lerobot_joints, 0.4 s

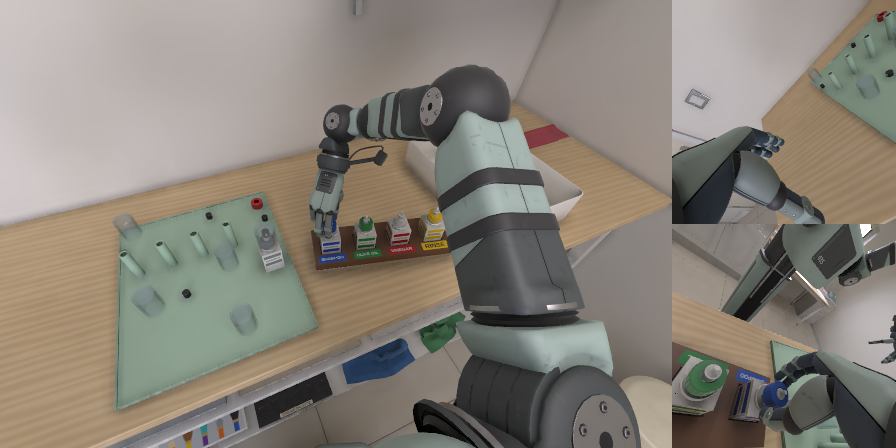R joints 123 25 1 71 -40 -78 -106, 491 -269 105, 0 0 -100, -59 80 0, 35, tips 12 15 104, 20 64 106, 5 63 105, -8 34 55. L joints 158 -8 -42 124 -39 -5 -15, 457 326 204, 0 0 -100, -100 0 0, 81, tips 13 10 103, 18 -89 104, 3 -89 105, -11 -90 102. Torso joints 667. Base. Head -33 48. Camera 120 -43 598, 55 -36 -75, -54 -84 0
{"right_j1.pos": 123.4, "right_j2.pos": 24.5, "right_j3.pos": 0.5, "right_j4.pos": 70.9, "right_j5.pos": -39.7, "right_j6.pos": -77.9, "right_j7.pos": -106.4, "right_grip.pos": 44, "right_thumb_x.pos": 12.4, "right_thumb_y.pos": 15.4, "right_thumb_z.pos": 104.4, "right_index_x.pos": 20.4, "right_index_y.pos": 63.6, "right_index_z.pos": 105.6, "right_middle_x.pos": 5.3, "right_middle_y.pos": 63.3, "right_middle_z.pos": 105.4, "right_ring_x.pos": -8.0, "right_ring_y.pos": 33.6, "right_ring_z.pos": 54.9, "left_j1.pos": 158.1, "left_j2.pos": -8.0, "left_j3.pos": -42.0, "left_j4.pos": 124.0, "left_j5.pos": -39.0, "left_j6.pos": -5.4, "left_j7.pos": -14.8, "left_grip.pos": 100, "left_thumb_x.pos": 12.6, "left_thumb_y.pos": 10.3, "left_thumb_z.pos": 103.3, "left_index_x.pos": 17.7, "left_index_y.pos": -89.0, "left_index_z.pos": 104.3, "left_middle_x.pos": 3.4, "left_middle_y.pos": -89.5, "left_middle_z.pos": 105.3, "left_ring_x.pos": -10.6, "left_ring_y.pos": -90.1, "left_ring_z.pos": 102.1, "t1.pos": 666.8, "forward.pos": 0.0, "left.pos": 0.0, "turn_left.pos": 0.0, "pan.pos": -32.9, "tilt.pos": 48.4}

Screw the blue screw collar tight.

{"right_j1.pos": 123.4, "right_j2.pos": 24.5, "right_j3.pos": 0.8, "right_j4.pos": 70.8, "right_j5.pos": -39.5, "right_j6.pos": -77.9, "right_j7.pos": -106.0, "right_grip.pos": 31, "right_thumb_x.pos": 12.4, "right_thumb_y.pos": 20.4, "right_thumb_z.pos": 104.4, "right_index_x.pos": 20.4, "right_index_y.pos": 57.6, "right_index_z.pos": 105.6, "right_middle_x.pos": 5.3, "right_middle_y.pos": 58.3, "right_middle_z.pos": 105.4, "right_ring_x.pos": -8.0, "right_ring_y.pos": 33.6, "right_ring_z.pos": 55.1, "left_j1.pos": 158.0, "left_j2.pos": -8.0, "left_j3.pos": -42.0, "left_j4.pos": 124.0, "left_j5.pos": -39.0, "left_j6.pos": -5.4, "left_j7.pos": -14.8, "left_grip.pos": 100, "left_thumb_x.pos": 12.6, "left_thumb_y.pos": 10.3, "left_thumb_z.pos": 103.3, "left_index_x.pos": 17.8, "left_index_y.pos": -89.0, "left_index_z.pos": 104.3, "left_middle_x.pos": 3.4, "left_middle_y.pos": -89.5, "left_middle_z.pos": 105.3, "left_ring_x.pos": -10.6, "left_ring_y.pos": -90.1, "left_ring_z.pos": 102.1, "t1.pos": 666.8, "forward.pos": 0.0, "left.pos": 0.1, "turn_left.pos": 0.0, "pan.pos": -32.9, "tilt.pos": 48.4}
